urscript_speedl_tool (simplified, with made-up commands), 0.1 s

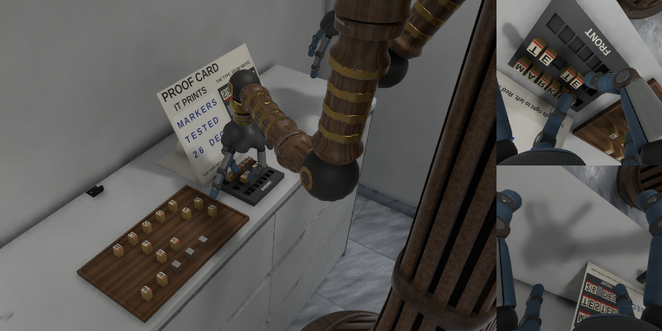R 297 705 1438, 0 100 0, -74 0 -67, 195, tips 0 -110 179, 109 0 179, 0 109 179, -109 0 179. L -6 873 1074, 0 100 0, 81 0 -59, 31, tips 0 24 179, 137 0 164, 0 -28 180, -137 0 164. Camera 1826, 0 62 78, 100 -1 0

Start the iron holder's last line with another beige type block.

right: speedl(in_tool([-0.002, -0.003, 0.002, 0.00, 0.00, 0.00]), a=5)
right: rq_move(0)
right: set_thumb([0.000, 0.000, 0.000])
right: set_index([0.000, 0.000, 0.000])
right: set_middle([0.000, 0.000, 0.000])
right: set_ring([0.000, 0.000, 0.000])
left: speedl(in_tool([-0.180, 0.007, -0.022, 0.00, 0.00, 0.00]), a=5)
left: rq_move(220)
left: set_thumb([0.000, -0.013, -0.003])
left: set_index([0.025, 0.000, -0.020])
left: set_middle([0.000, 0.019, -0.004])
left: set_ring([-0.025, 0.000, -0.020])
